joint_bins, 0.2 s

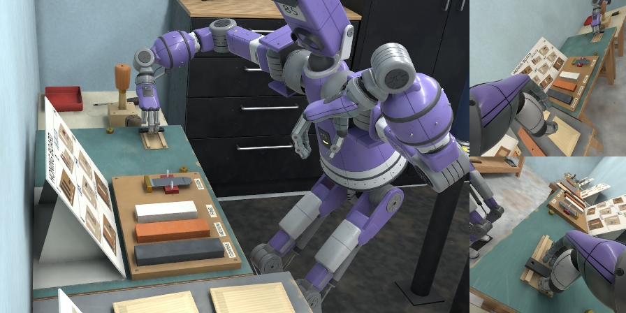R joints 100 91 -85 87 130 -71 -91, 389 -449 27, 0 1 -100, 27 96 0, 31, tips 15 25 124, 24 70 125, 7 71 125, -10 40 65. L joints 112 75 -32 92 110 -107 -23, 421 382 340, 0 0 -100, -65 76 0, 30, tips 15 -24 124, 21 -69 126, 4 -69 125, -12 -70 122. Torso joints 365. Base. Camera 1142 1139 834, -51 -73 -45, -85 53 9

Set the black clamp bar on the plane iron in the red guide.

128 127 128 128 126 127 128 73 128 127 129 128 128 128 128 128 128 128 128 129 128 128 128 128 128 128 128 80 128 128 128 128 128 128 128 128 128 128 128 128 128 128 128 128
